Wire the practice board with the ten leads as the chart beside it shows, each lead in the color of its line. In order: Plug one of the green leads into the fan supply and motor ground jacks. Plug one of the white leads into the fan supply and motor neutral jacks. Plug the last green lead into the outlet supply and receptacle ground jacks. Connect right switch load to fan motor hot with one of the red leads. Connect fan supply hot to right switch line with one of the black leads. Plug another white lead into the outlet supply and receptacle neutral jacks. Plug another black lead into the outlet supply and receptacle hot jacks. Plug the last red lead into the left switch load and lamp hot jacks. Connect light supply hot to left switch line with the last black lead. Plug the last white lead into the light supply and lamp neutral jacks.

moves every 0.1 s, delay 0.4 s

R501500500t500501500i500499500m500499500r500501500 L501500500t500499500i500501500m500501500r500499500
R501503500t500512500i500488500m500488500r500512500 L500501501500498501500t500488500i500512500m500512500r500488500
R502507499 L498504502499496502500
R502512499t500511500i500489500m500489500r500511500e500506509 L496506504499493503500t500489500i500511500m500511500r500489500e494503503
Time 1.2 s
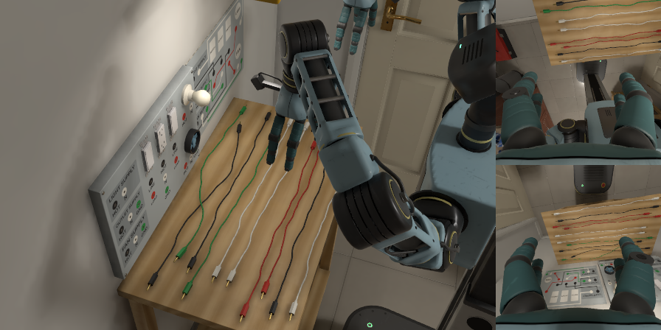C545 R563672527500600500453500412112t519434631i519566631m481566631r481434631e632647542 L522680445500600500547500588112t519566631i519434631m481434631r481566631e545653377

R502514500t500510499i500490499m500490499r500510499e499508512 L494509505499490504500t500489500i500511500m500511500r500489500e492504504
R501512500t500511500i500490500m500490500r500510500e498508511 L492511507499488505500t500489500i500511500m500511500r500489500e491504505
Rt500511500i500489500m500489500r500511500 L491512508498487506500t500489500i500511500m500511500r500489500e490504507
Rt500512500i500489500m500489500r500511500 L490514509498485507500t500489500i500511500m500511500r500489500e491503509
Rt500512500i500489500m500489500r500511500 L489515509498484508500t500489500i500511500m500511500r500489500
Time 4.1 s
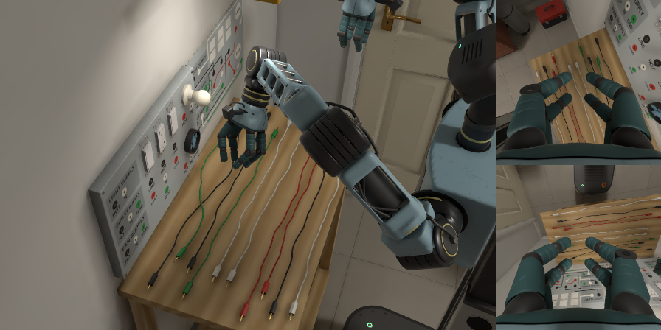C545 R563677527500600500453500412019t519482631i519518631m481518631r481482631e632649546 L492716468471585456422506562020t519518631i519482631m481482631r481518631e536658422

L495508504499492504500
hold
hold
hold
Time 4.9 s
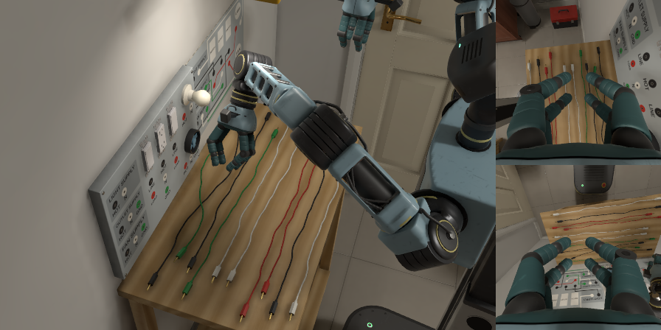C545 R563677527500600500453500412019t519482631i519518631m481518631r481482631e632649546 L488721471473581448412500547020t519518631i519482631m481482631r481518631e534665430

L501499498
R502499498 L501499497
hold
hold
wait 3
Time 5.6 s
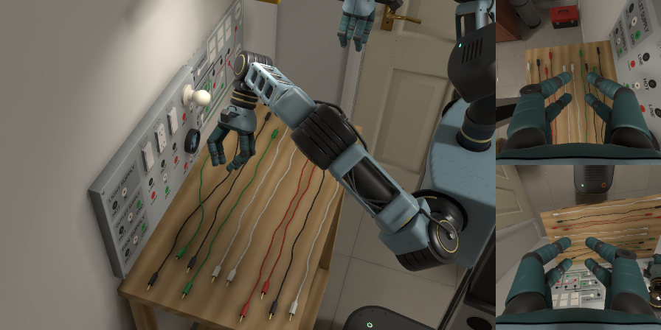C545 R563676527500600500453500412019t519482631i519518631m481518631r481482631e632649546 L488721471473581448412500547020t519518631i519482631m481482631r481518631e534665430

R499500499500500501500
R495502500499501503500
R490504501498502506500
R483507503497504509500
R477508505496505513500
R470510508495507517500
R464510510494508521500
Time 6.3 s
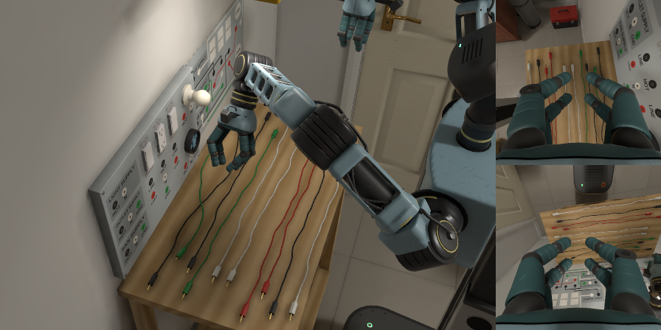C545 R562677528497600499453498412019t519482631i519518631m481518631r481482631e632650546 L488721471473581448412500547020t519518631i519482631m481482631r481518631e534665430

R458509512493509525500
R453507514491510528500e506516518
R449504515489511532500e508518519
R447500517488511535500e509521521
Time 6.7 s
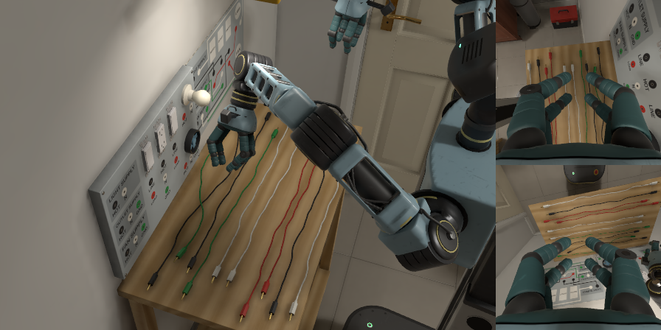C545 R554680529485599495449488415019t519482631i519518631m481518631r481482631e632652550 L488721471473581448412500547020t519518631i519482631m481482631r481518631e534665430

R447495519486511539500e511525523
R449488520484510542500e512528524
R453481520482509544500
R460473520481508547500
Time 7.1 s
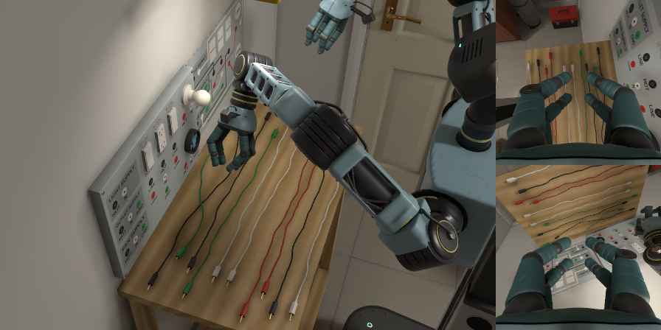C545 R537682535452587489448461424019t519482631i519518631m481518631r481482631e634657556 L488721471473581448412500547020t519518631i519482631m481482631r481518631e534665430

R470466520480506549500
R483460519478504551500
R499454517477501553500
R516450515477498555500
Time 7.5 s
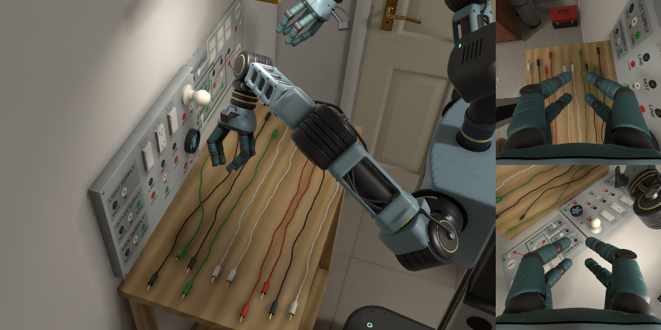C545 R520677541418555483465429439019t519482631i519518631m481518631r481482631e638666563 L488721471473581448412500547020t519518631i519482631m481482631r481518631e534664430

R531448510481494556500e520538513
R538451495494488556500e510528509
R533462469513482549500e495510504
R521482442532477539500e479493500
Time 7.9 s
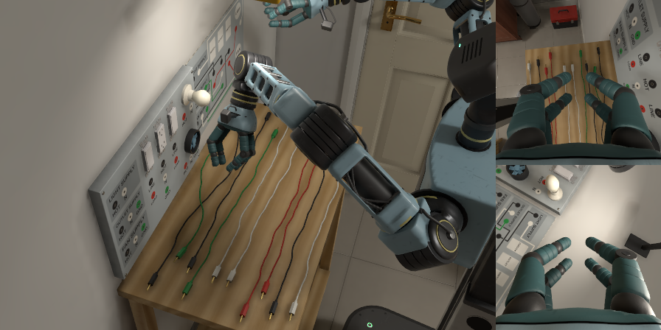C545 R516663547402500479509409459019t519482631i519518631m481518631r481482631e644677569 L488721471473581448412500547020t519518631i519482631m481482631r481518631e534664430

R510507422546474528500e467481496
R505533413554471519500e461475492
R505559415559468511500e458475489
R508580425562466503500e457476487
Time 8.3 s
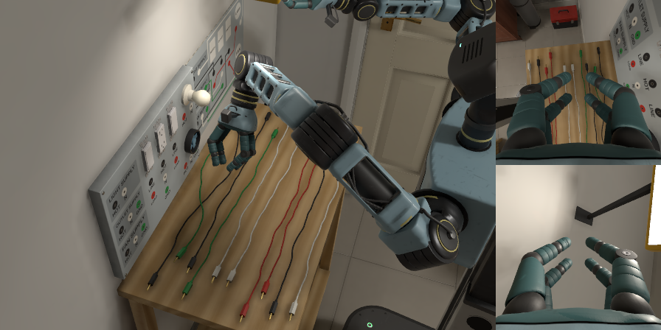C545 R525649545416455468554425463020t519482631i519518631m481518631r481482631e646683571 L489721471473581448412500547020t519518631i519482631m481482631r481518631e534665430

R511598442563466496500e457478485
R514609463564467489500e457479483
R516614486565470484500e458481481
R516611510565474481500e459483479
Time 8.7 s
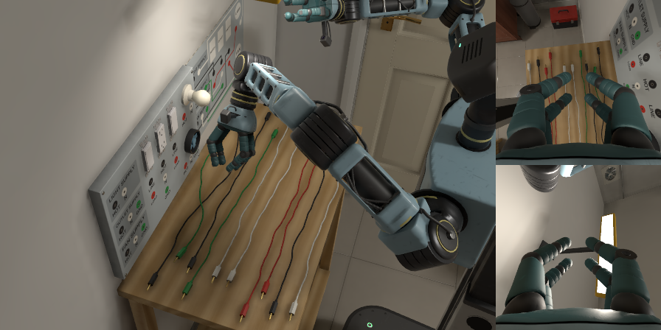C545 R528662516445476420582468453020t519482631i519518631m481518631r481482631e634676568 L488721471473581448412500547020t519518631i519482631m481482631r481518631e534665430

R516602531565479479500e461485478
R515589549564484477500e462487478
R513572562563488478500e464489478
R510554570561492479500e466491477
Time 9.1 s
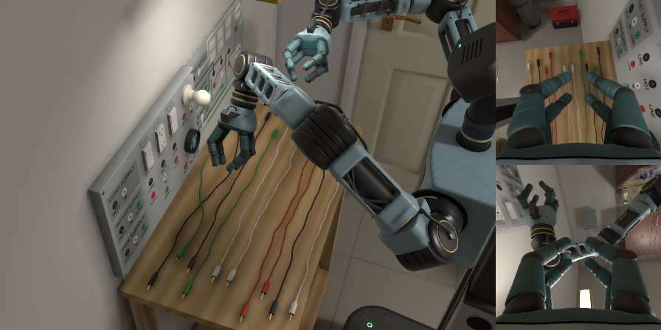C545 R533698507476541412593484467020t519482631i519518631m481518631r481482631e622670563 L488721471473581448412500547020t519518631i519482631m481482631r481518631e534665430

R507536573558496481500e469493477
R504520572555499484500e471494478
R502506568551501487500e474496479
R500495562547502490500e477497481
